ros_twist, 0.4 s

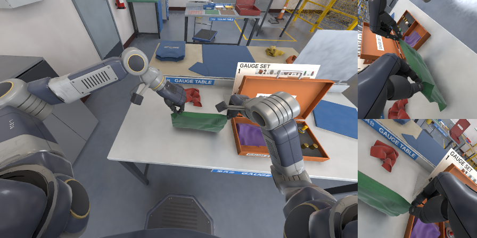R 454 -172 208, 15 1 -99, 99 -2 15, 0, tips 16 38 125, 17 51 126, 6 45 63, -10 43 56, -22 42 51. L 447 50 218, 15 1 -99, 7 100 3, 0, tips 15 -47 124, 15 -60 126, 6 -45 63, -10 -43 56, -22 -42 51. Base. Head 5 52. Camera 109 6 604, 61 5 -79, 9 -100 0

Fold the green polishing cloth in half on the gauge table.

right_twist: {linear: {x: -0.032, y: 0.025, z: 0.085}, angular: {x: 0.00, y: -0.08, z: -0.04}}
right_gripper: {position: 0.000}
right_thumb: {thumb_x: 0.000, thumb_y: 0.000, thumb_z: 0.000}
right_index: {index_x: 0.000, index_y: 0.000, index_z: 0.000}
right_middle: {middle_x: 0.000, middle_y: 0.000, middle_z: 0.000}
right_ring: {ring_x: 0.000, ring_y: 0.000, ring_z: 0.000}
right_little: {little_x: 0.000, little_y: 0.000, little_z: 0.000}
left_twist: {linear: {x: -0.022, y: 0.027, z: 0.091}, angular: {x: 0.00, y: -0.08, z: -0.06}}
left_gripper: {position: 0.000}
left_thumb: {thumb_x: 0.000, thumb_y: 0.000, thumb_z: 0.000}
left_index: {index_x: 0.000, index_y: 0.000, index_z: 0.000}
left_middle: {middle_x: 0.000, middle_y: 0.000, middle_z: 0.000}
left_ring: {ring_x: 0.000, ring_y: 0.000, ring_z: 0.000}
left_little: {little_x: 0.000, little_y: 0.000, little_z: 0.000}
cmd_vel: {linear: {x: 0.000, y: 0.000}, angular: {z: 0.000}}
head: {pan: 0.00, tilt: 0.00}
